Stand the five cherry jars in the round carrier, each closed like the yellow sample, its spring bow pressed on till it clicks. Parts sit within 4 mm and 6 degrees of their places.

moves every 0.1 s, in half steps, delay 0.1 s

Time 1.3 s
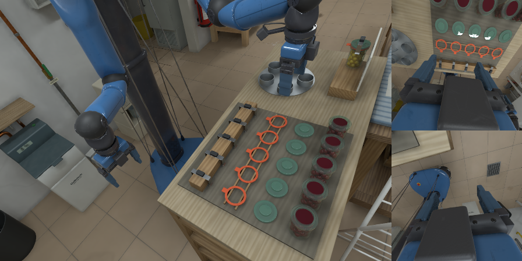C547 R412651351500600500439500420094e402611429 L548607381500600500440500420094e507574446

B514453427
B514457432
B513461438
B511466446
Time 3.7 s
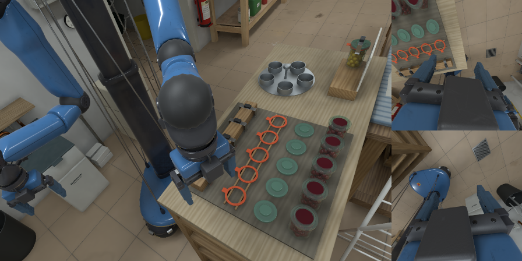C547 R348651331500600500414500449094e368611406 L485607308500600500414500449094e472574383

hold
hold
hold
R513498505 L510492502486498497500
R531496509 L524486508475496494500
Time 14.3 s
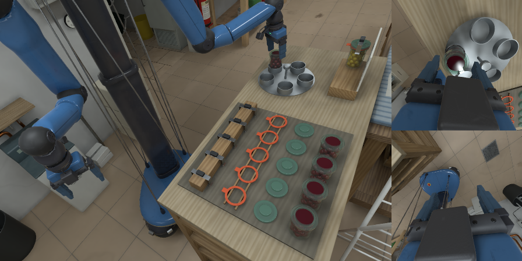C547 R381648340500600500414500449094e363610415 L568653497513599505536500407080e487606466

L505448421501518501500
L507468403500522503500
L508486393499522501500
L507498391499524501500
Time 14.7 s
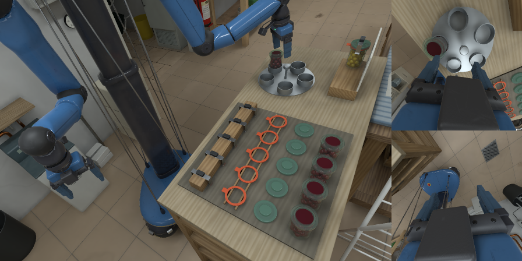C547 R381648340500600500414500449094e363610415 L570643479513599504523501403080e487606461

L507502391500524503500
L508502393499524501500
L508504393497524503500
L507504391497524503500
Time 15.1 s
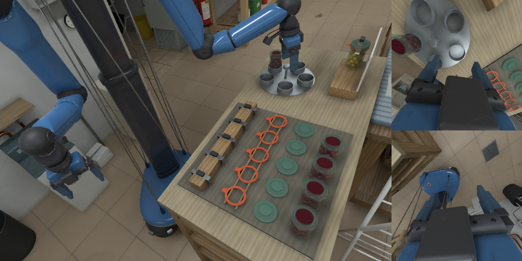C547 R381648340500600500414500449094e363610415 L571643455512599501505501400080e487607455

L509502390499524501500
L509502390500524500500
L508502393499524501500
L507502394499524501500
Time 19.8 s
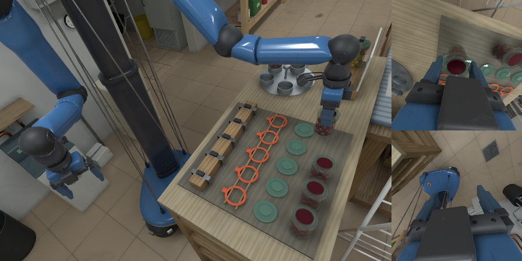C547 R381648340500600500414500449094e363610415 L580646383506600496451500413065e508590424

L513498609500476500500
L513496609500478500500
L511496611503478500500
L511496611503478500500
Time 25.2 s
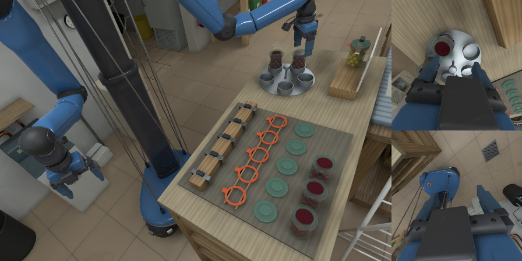C547 R381648340500600500414500449094e363610415 L591644480508600502518500402080e508596464

L482496393500522500500
L480502392499522499500
L482502393499522499500
L480502395499522499500
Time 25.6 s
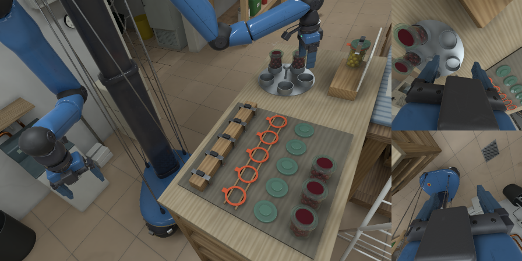C547 R381648340500600500414500449094e363610415 L586643453509600500499501400080e503600455

L480502392499522499500
L480504392499522499500
L482502393499522499500
L482502393500522500500
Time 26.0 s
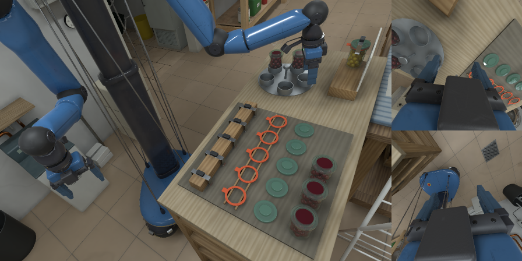C547 R381648340500600500414500449094e363610415 L582643432510600499484501401080e499601447

L482502393500524500500
L480502392499524499500
L479502393497522500500
L480502395497522500500
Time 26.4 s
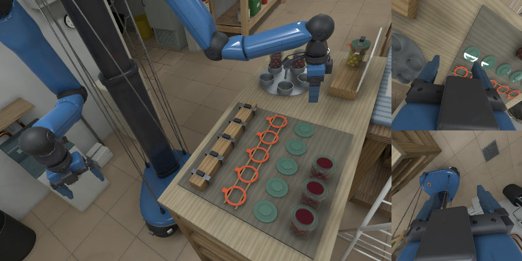C547 R381648340500600500414500449094e363610415 L577644405510599497465501406080e499600439

L482502393499522499500
L480502392499522499500
L480502392497522497500
L480502395499522499500
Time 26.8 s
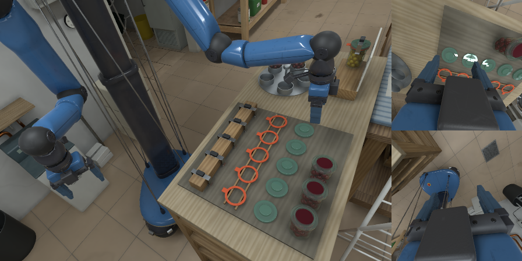C547 R381648340500600500414500449094e363610415 L573645381510599495450501413080e500597429

L480502395499522499500
L482500393497522500500
L482500396497522500500
L483502406499520499500
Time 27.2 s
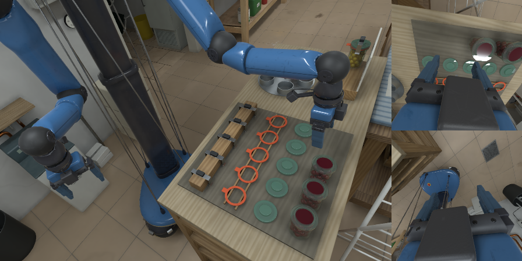C547 R381648340500600500414500449094e363610415 L569645361510599493438500422080e502591417

L484504422499518499500
L489506445499512499500
L495508466497506500500
L496508484497504500500
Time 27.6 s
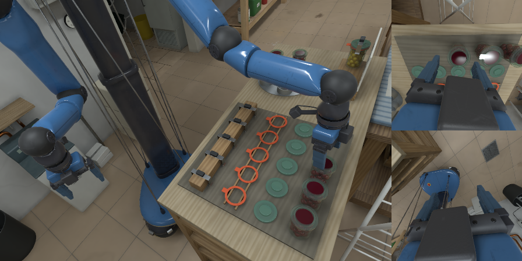C547 R381648340500600500414500449094e363610415 L565647343509599491428501431080e505582407

L499508496
hold
L501500501
hold
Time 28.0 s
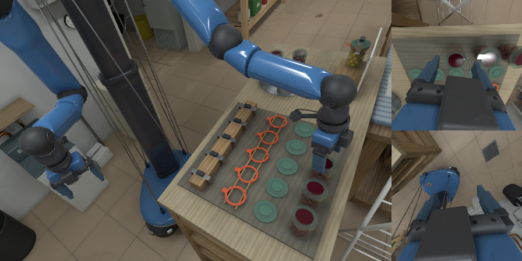C547 R381648340500600500414500449094e363610415 L565648341509599490427500432080e505581405

hold
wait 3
L500500503
hold
hold
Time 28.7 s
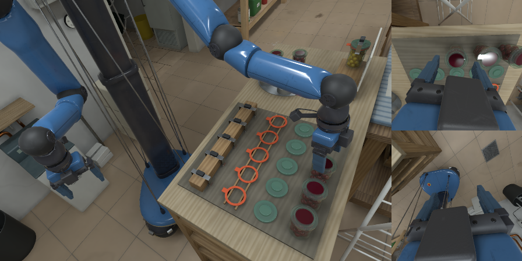C547 R381648340500600500414500449094e363610415 L565648342509599490427500432080e505581406

hold
L500514500
L500528500
L500532500
L500528500
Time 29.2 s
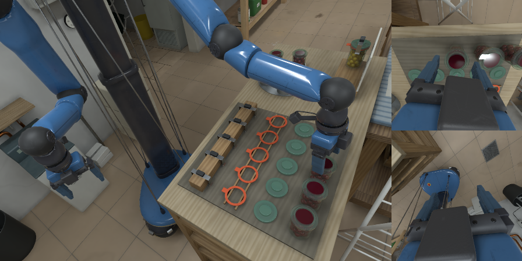C547 R381648340500600500414500449094e363610415 L565651342509599490427500432080e506580405

L500524500
L499518501500500500460
L499510501500500500460
L500506500500500500460
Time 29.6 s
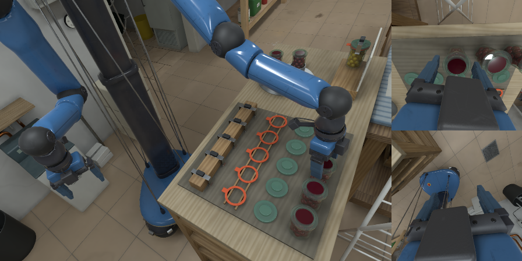C547 R381648340500600500414500449094e363610415 L565657342509599490427500432080e507579404

hold
hold
L500500500500500500460
L500500500500500500490
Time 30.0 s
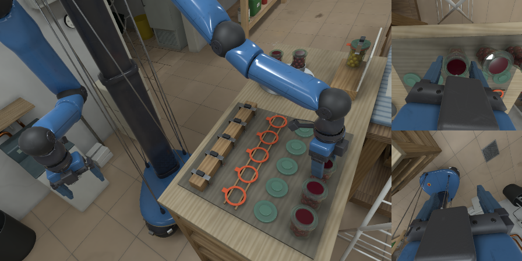C547 R381648340500600500414500449094e363610415 L565658342509599490427500432065e507578404

L500500500500500500490
L500500500500500500490
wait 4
L498482504500498500500
L498464513
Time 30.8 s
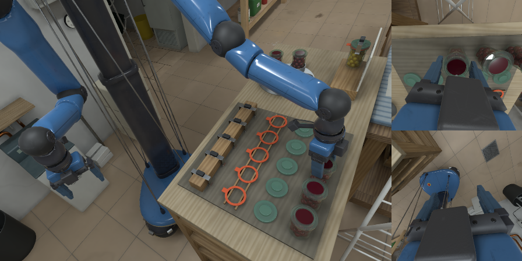C547 R381648340500600500414500449094e363610415 L565658342509599490427500432065e507578404

L499452537499492499500
L494448566500486500500
L491460592500480500500
L490478606500476500500
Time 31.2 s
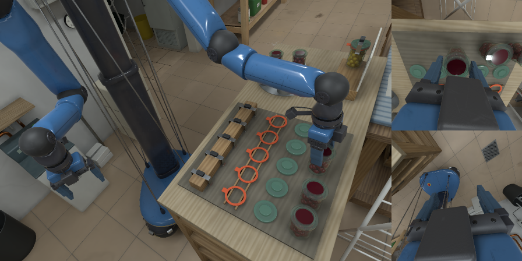C547 R381648340500600500414500449094e363610415 L564649350510599491431500428065e502588412

L489494613500476500500
L491498613500474500500
L491498613501474501500
L490498614501474501500
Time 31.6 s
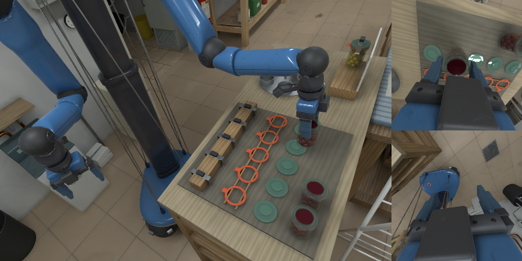C547 R381648340500600500414500449094e363610415 L563646370512599492443500418065e493600427

L489500613501474499500
L489500613501474499500
L490498614501476501500
L490498614501476501500
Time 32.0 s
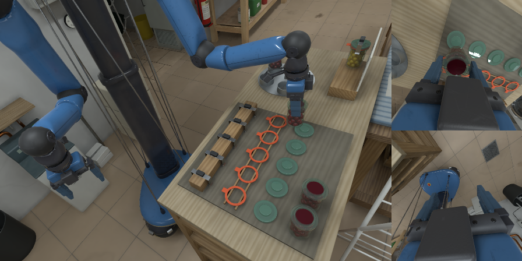C547 R381648340500600500414500449094e363610415 L561646395513599494461500408065e485606440

L490500614501474499500
L490500614501474499500
L491500613500474500500
L491500613500474500500
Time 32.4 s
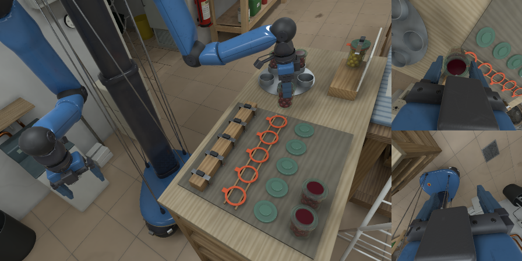C547 R381648340500600500414500449094e363610415 L558646423514599497481500402065e477609449

L490498614501474501500
L488498616503474500500
L490500614501474499500
L490500611500476500500
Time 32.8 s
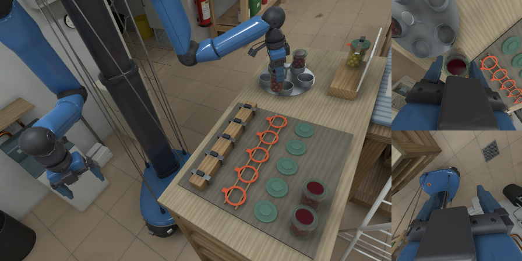C547 R381648340500600500414500449094e363610415 L556646448514599500501500400065e471610454

L490500603501478501500
L493500592503480500500
L495502571501484499500
L497506547501490499500
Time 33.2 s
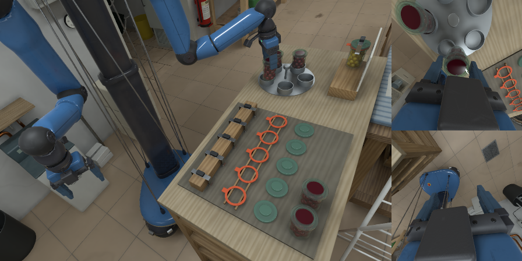C547 R381648340500600500414500449094e363610415 L554647468513599502516500401065e470610457

L498508524500494500500
L500506508
hold
L500500500
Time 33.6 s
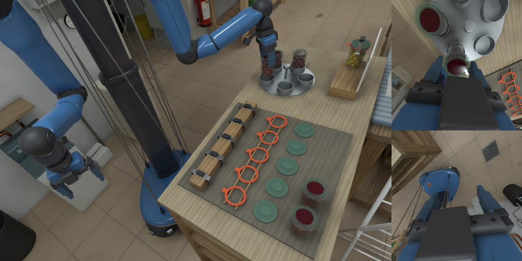C547 R381648340500600500414500449094e363610415 L553649477513599503523500403065e470610457

hold
hold
L500512500
L499528499
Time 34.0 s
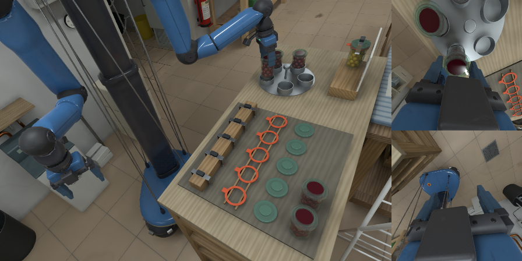C547 R381648340500600500414500449094e363610415 L554649477513599503523500403065e470610457

L499534499
L500532500501500499500
L500524500
L499512499
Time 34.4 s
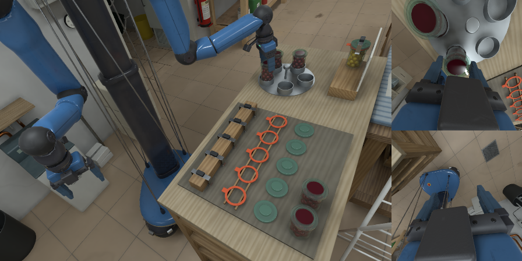C547 R381648340500600500414500449094e363610415 L554657477513599503523500403065e469610457

hold
hold
L500498500
hold
L500500500500500500515
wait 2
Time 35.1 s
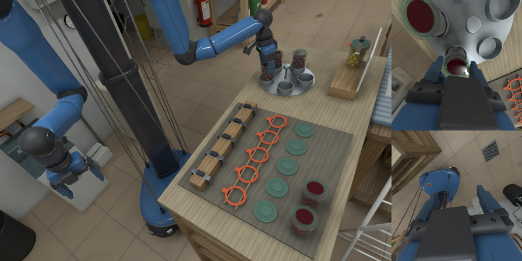C547 R381648340500600500414500449094e363610415 L554658477513599504523500403065e469610457

hold
hold
hold
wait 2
L499482499
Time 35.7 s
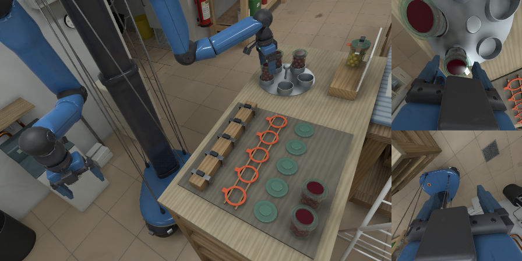C547 R381648340500600500414500449094e363610415 L554658477514599504523500403080e468610457

L499462493500502500500
L499442473500506500500
L501432449500512500500
L501442422499518499500
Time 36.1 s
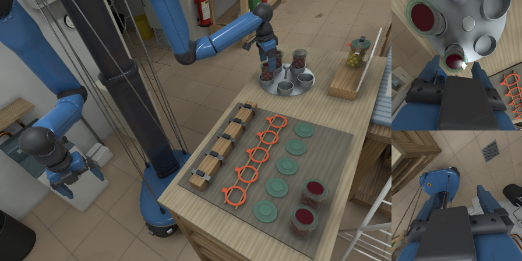C547 R381648340500600500414500449094e363610415 L553651474514599503521500402080e469610457

L500464401499522499500
L500484392501524499500
L500496390500524497500
L500500387499524499500
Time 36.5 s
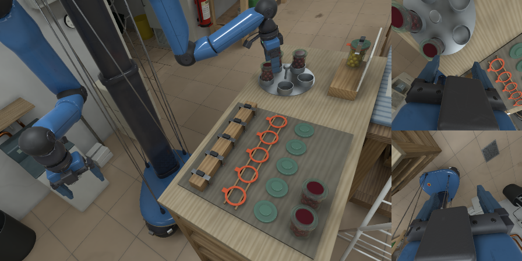C547 R381648340500600500414500449094e363610415 L554642454516599502505501400080e469610455

L500502387499526499500
L500504387499526499500
L502504388497524497500
L502504388497524497500
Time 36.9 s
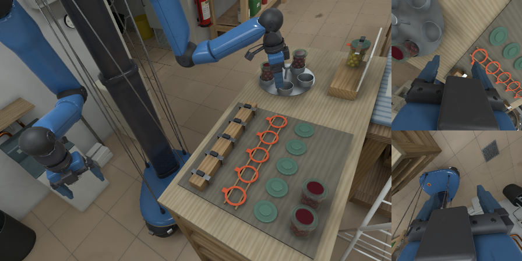C547 R381648340500600500414500449094e363610415 L553642430517599499487501401080e471610451

L500504387499526499500
L500504387499526499500
L500504387497524497500
L500504387496524498500
